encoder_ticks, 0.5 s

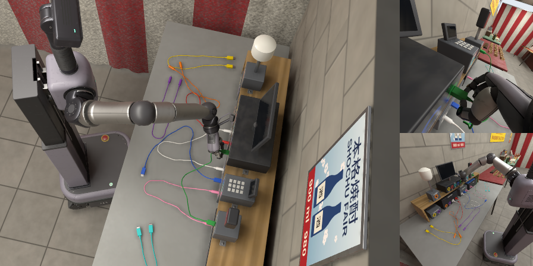R joints 127 25 18 79 95 70 -18, 589 -354 226, 45 -19 -87, -42 -91 -2, 6, tips 11 25 91, 15 49 94, 5 38 53, -9 36 47. Torso joints 794. Base. Camera 254 -946 1816, 15 40 -91, 98 -21 7
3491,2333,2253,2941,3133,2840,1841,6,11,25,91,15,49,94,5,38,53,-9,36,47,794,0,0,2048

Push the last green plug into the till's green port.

3452,2287,2235,2900,3112,2876,1836,0,16,38,83,19,30,80,5,37,53,-9,36,47,794,0,0,2048
